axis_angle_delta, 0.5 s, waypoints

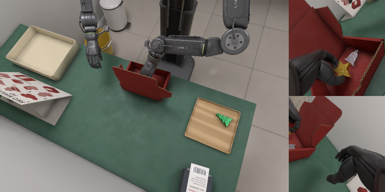R 473 -220 143, 31 16 -94, 83 44 34, 52, tips 13 7 105, 18 72 105, 3 72 105, -10 72 102, -23 74 92. L 427 19 72, 0 0 -100, -96 30 0, 28, tips 13 -15 104, 19 -58 105, 5 -53 105, -8 -34 48, -18 -34 44. Base. Camera 778 244 869, -29 -22 -93, -40 91 -9

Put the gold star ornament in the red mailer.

right position: 0.0 0.0 0.0; gripper: 5.2; thumb: 0.0 0.0 0.0; index: 0.0 0.0 0.0; middle: 0.0 0.0 0.0; little: 0.0 0.1 0.0
left position: -0.1 -0.1 -5.4; rotation: -0.76 -0.63 0.17 0.3; gripper: 1.4; thumb: 0.1 -1.4 -0.3; index: 0.0 0.5 -0.1; middle: -0.1 0.9 -0.4; ring: 0.0 0.0 0.0; little: 0.0 0.0 0.0
base: 0.0 0.0 0.0
